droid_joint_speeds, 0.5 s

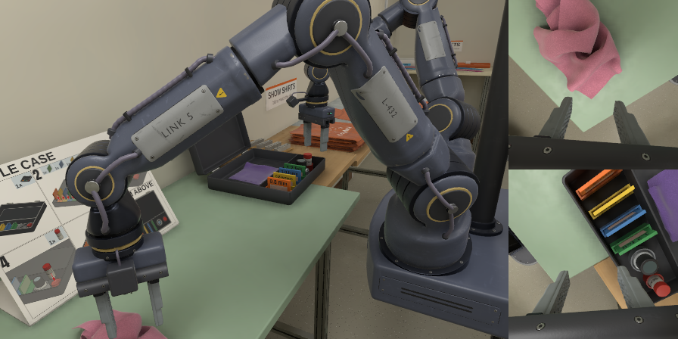R joints 24 24 34 110 -39 60 -31, 416 -215 152, 0 0 -100, 89 -45 0, 60. L joints 35 27 -10 81 -14 60 -79, 389 557 126, -4 1 -100, -67 -75 2, 52. Torso joints 569. Base. Camera 26 827 514, 47 -80 -37, -87 -49 -4

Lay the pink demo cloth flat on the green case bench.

[0.00, 0.00, 0.00, 0.00, 0.00, 0.00, 0.00, 0.45, 0.22, 0.04, 0.15, 0.08, -0.04, -0.18, -0.76, 0.66, 0.000, 0.000, 0.000, 0.000]
